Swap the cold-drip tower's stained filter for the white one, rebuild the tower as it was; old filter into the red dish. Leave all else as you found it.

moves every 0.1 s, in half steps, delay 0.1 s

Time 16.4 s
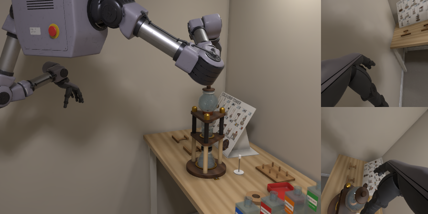C516 R553551589500600500519500598096t515488623i526605624m505606625r489540566l473537560e536536491 L383603640501600500452500412096t515512623i526395624m505394625r484394622l460398603e334569548

R500516500t500501500i500499500m500499500
R503532500t500504501i500496501m500496500
R503548500t500507501i499493501m500493500
R503554500t500509501i499491501m500490500
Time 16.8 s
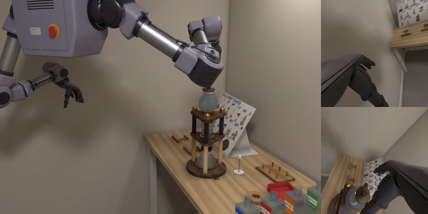C516 R553554589500600500519500598096t515489623i526604625m505605625r489540566l473537560e534538491 L383603640501600500452500412096t515512623i526395624m505394625r484394622l460398603e334569548

R503558500500498500500i499490500m500489500
R503558500t500505500i500496500m500495500
R504556501t500505500i500497500m500495500
R504554501t500506500i500496500m500495500
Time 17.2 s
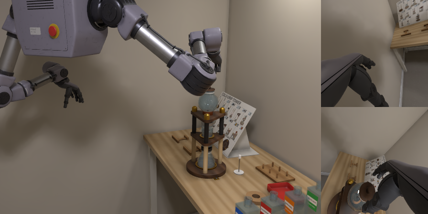C516 R554566589499600500519500598079t515499624i525592626m505593625r489540566l473537560e529545491 L383603640501600500452500412096t515512623i526395624m505394625r484394622l460398603e334569548

R504550501t500508500i499492500m500492500
R503540500t500510500i499491500m500491500
R500524500t500511500i499490500m500490500
Rt500511500i499490500m500489500
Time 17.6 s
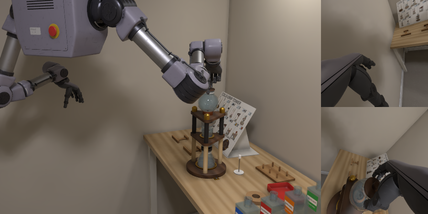C516 R554576589499600500519500598062t515507624i524585626m505585625r489540566l473537560e523551493 L383603640501600500452500412096t515512623i526395624m505394625r484394622l460398603e334569548

Rt500502500i500499500m500499500
Rt500506499i500499499m500498499r500500498l500500498
Rt501513498i500496499m500496498r500500497
Rt501516498i500493499m500493498r500500497l500500497
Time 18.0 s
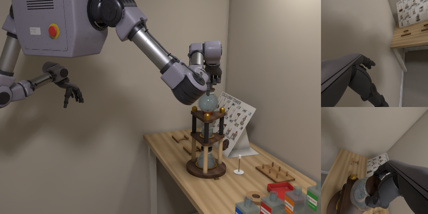C516 R554577589500600500519500598050t515514624i523579626m505579625r489540566l473537559e523552493 L383603640501600500452500412096t515512623i526395624m505394625r484394622l460398603e334569548

R500500500500498500500r500500497
Rt501516497i499491499m500490498r500500497l500500498
Ri499490499m500489498r500500497l500500498
Rt501517497r500500497l500500498
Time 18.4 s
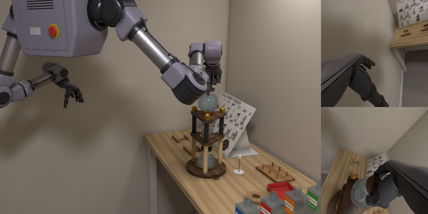C516 R554577589500600500518500598047t515516624i523578625m505578625r489540561l473537556e523552493 L383603640501600500452500412096t515512623i526395624m505394625r484394622l460398603e334569548

R501496501r500501497l500500498
R500480500
R500460500i499492499m500491498r500501498l500501498
R501440501
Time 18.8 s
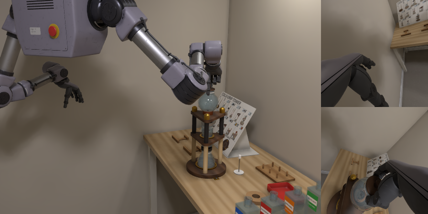C516 R554576589499600500518500598046t515516624i523577625m505577625r488541558l473537554e523551493 L383603640501600500452500412096t515512623i526395624m505394625r484394622l460398603e334569548

R506430500500498500500
R530436495500496500500r500501499l500501499
R555454486501494501500
R577490474501494501500
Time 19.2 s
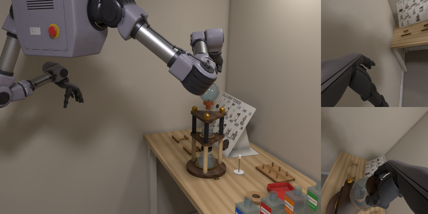C516 R556564589500600500516500599046t515516624i523577625m505577625r488542556l473539552e531542491 L383603640501600500452500412096t515512623i526395624m505394625r484394622l460398603e334569548

R584526461501496501500
R582554451r500501500l500501499
R576566446501498501500
R565574443
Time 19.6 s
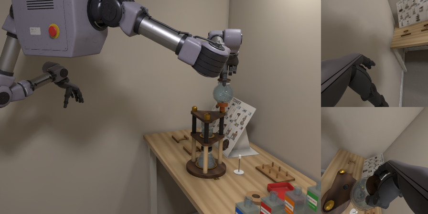C516 R572567582499600500513500599046t515516624i523577625m505577625r488543556l472539551e538527483 L383603640501600500452500412096t515512623i526395624m505394625r484394622l460398603e333569549

R558574442500500500500
R553574438
R552576434
R545574429
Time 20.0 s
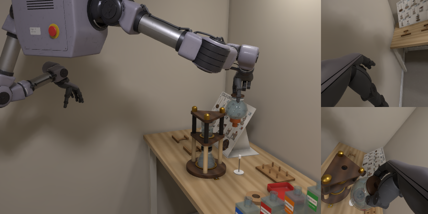C516 R585583569498600501513499599046t515516624i523577625m505577625r488543556l472540551e537524479 L383603640501600500452500412096t515512623i526395624m505394625r484394622l460398603e334569548

R538574425497502500500
R530570421
R525568419
R519566413500500497500
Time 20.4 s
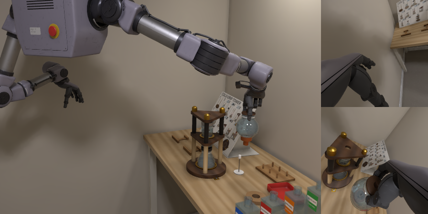C516 R593598554497600500513500599046t515516624i523577625m505577625r488543556l472540551e536526478 L383603640501600500452500412096t515512623i526395624m505394625r484394622l460398603e334569548

R513564413500502497500
R509564409
R505562411500504497500
R501566415500506497500
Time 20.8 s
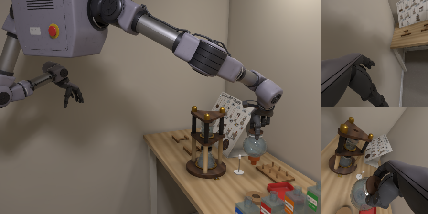C516 R596612536499600500514500599046t515516624i523577625m505577625r488543556l472540551e534526475 L383603640501600500452500412096t515512623i526395624m505394625r484394622l460398603e334569548

R499568428499508499500
R500568453500510500500
R499562480500514500500
R500554497499514499500
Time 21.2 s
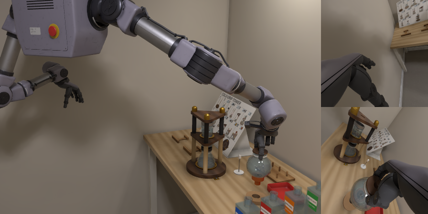C516 R596627521500600500520500598046t515516624i523577625m505577625r488543556l472540551e530533475 L383603640501600500452500412096t515512623i526395624m505394625r484394622l460398603e334569548

R501546501499512499500
R501526501500508500500
hold
hold
